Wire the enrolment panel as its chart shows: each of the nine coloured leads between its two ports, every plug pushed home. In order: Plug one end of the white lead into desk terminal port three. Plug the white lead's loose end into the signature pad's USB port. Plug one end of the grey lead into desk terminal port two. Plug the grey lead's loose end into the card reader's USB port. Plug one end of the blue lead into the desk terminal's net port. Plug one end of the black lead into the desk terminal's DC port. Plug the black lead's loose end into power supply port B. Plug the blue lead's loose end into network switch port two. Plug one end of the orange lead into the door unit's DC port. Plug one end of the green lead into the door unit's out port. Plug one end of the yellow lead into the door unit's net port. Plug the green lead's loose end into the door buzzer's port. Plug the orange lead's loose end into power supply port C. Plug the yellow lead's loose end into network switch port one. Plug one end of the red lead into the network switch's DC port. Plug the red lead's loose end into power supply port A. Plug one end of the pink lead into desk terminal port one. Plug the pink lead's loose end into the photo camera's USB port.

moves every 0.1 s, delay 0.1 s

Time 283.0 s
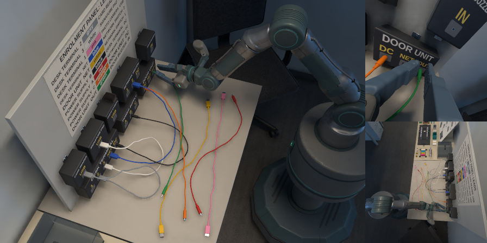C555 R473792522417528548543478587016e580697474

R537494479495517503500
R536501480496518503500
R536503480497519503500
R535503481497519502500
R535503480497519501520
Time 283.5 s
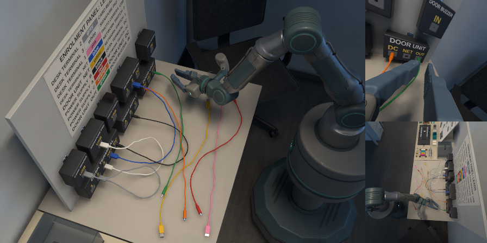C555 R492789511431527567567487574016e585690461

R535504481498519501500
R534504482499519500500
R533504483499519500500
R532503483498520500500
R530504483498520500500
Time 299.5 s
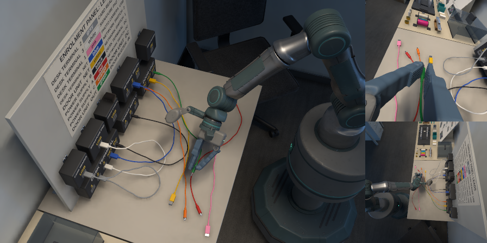C555 R505789404460565435414498551008e597682450

R510503549511516493500
R504499551510517495500
R498495552510518498500
R494492552510519500500
R490490552509519501500
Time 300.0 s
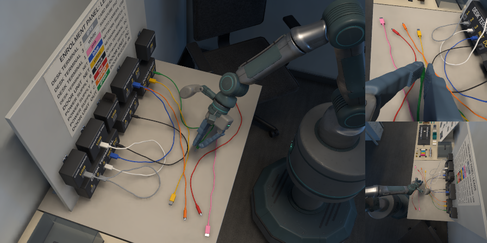C555 R509790429451578460432495573008e609676453

R488488552508519502500
R486487552508519504500
R485486552507519506500
R485485552506519507500
R484484553505519507500
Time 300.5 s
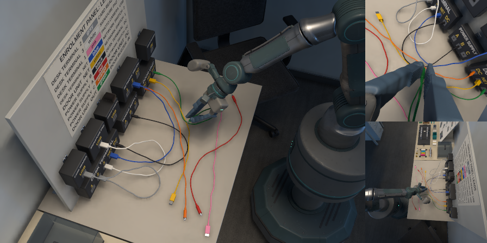C555 R502784454438578488460481590008e615674456

R484483552505519509500
R484484552505518510500
R484484552504517510500
R484484552502517511500
R485484552502516512500
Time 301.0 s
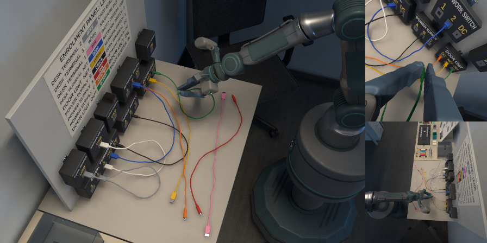C555 R494776480428568514492471595008e615674458

R485483552502514513500
R484483552501513514500
R484483552500513515500
R484484551499512516500
R484486549499511516500
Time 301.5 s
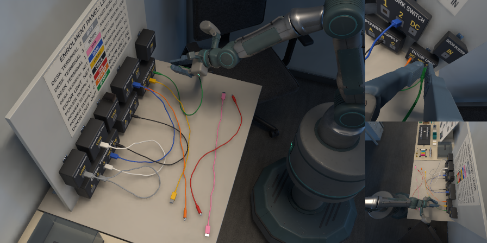C555 R486767506420549534522472593008e610676463

R483491544499509515500
R484498532499506512500
R486506519498503508500
R490508508
R493505503499500502500
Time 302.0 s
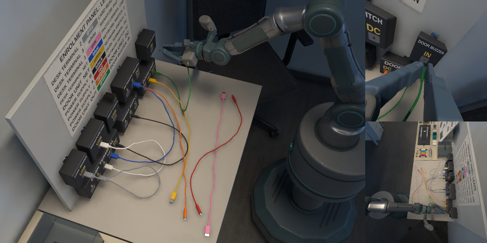C555 R478766523416534541537481591008e601681470

R497500501
R499499501
R500499501
hold
hold
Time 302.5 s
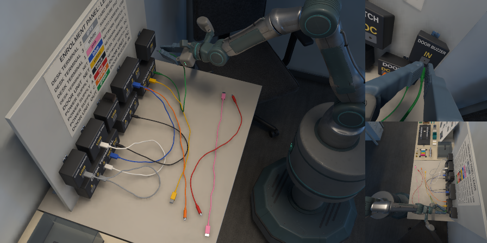C555 R477767523415533541537481591008e598683472

hold
R495498502501500502500
R489498504502500504500
R488499505
R492499504501499502500
R495498502
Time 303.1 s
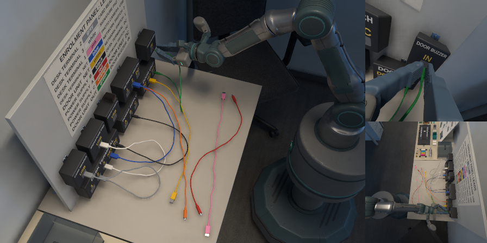C555 R472767525414530542537481591008e595685473

R496498502500500501500
R495498502
R494498502
R493498503
R493498503
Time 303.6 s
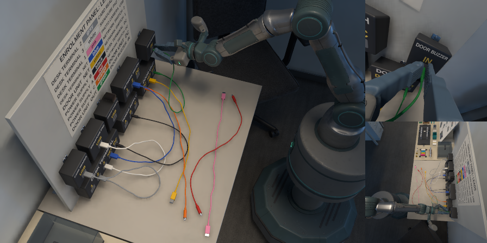C555 R471767525414530541537481591007e593686474

R491498504
R490498504
R491499504
hold
hold
R497499502
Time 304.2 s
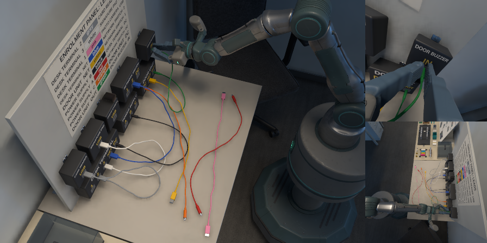C555 R469767526414530541537481591007e592687474

R499499501500500501510
R500499501500500501508
hold
hold
R502497499
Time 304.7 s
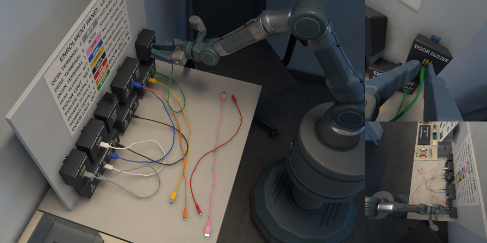C555 R469767526414529541537482591016e592687474

R508487496501500499500
R516477491501500498500
R524473479502498494500
R527480467503495489500
R521492456503492486500
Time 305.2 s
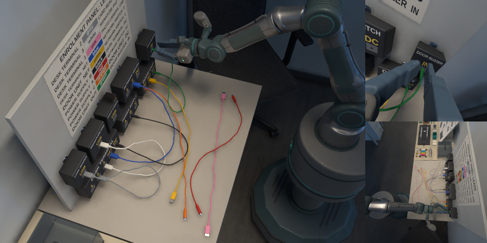C555 R475760520415533540534478591016e600682470

R513504448503489485500
R508512445502487485500
R507513444501486485500
R506512445500485486500
R506512445500484487500
